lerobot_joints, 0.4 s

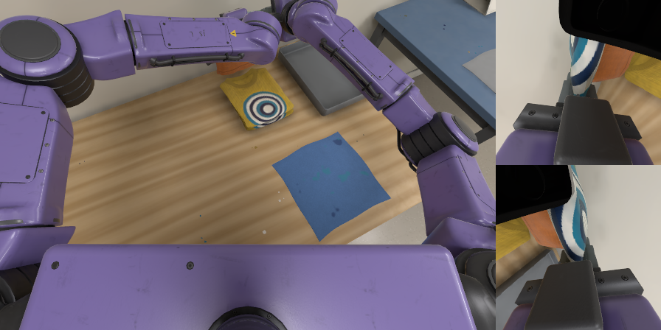R joints 65 25 121 80 -124 -56 -50, 734 -54 236, 77 38 -50, 45 22 86, 18. L joints 101 10 70 80 -104 -103 47, 673 61 236, 78 39 -50, -44 -23 -87, 18. Torso joints 742. Base. Head 0 66. Camera 110 0 654, 41 0 -91, 0 -100 0
{"right_j1.pos": 64.6, "right_j2.pos": 25.4, "right_j3.pos": 121.1, "right_j4.pos": 80.3, "right_j5.pos": -124.1, "right_j6.pos": -55.6, "right_j7.pos": -49.8, "right_grip.pos": 19, "left_j1.pos": 100.9, "left_j2.pos": 9.6, "left_j3.pos": 70.1, "left_j4.pos": 80.1, "left_j5.pos": -104.2, "left_j6.pos": -102.6, "left_j7.pos": 47.2, "left_grip.pos": 19, "t1.pos": 741.8, "forward.pos": 0.0, "left.pos": 0.0, "turn_left.pos": 0.0, "pan.pos": 0.1, "tilt.pos": 66.1}

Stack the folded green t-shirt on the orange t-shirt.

{"right_j1.pos": 64.2, "right_j2.pos": 24.4, "right_j3.pos": 120.1, "right_j4.pos": 78.0, "right_j5.pos": -125.6, "right_j6.pos": -53.0, "right_j7.pos": -50.5, "right_grip.pos": 14, "left_j1.pos": 99.7, "left_j2.pos": 9.0, "left_j3.pos": 68.8, "left_j4.pos": 78.5, "left_j5.pos": -106.0, "left_j6.pos": -100.3, "left_j7.pos": 47.0, "left_grip.pos": 13, "t1.pos": 741.9, "forward.pos": 0.1, "left.pos": 0.0, "turn_left.pos": 0.0, "pan.pos": 0.1, "tilt.pos": 65.9}
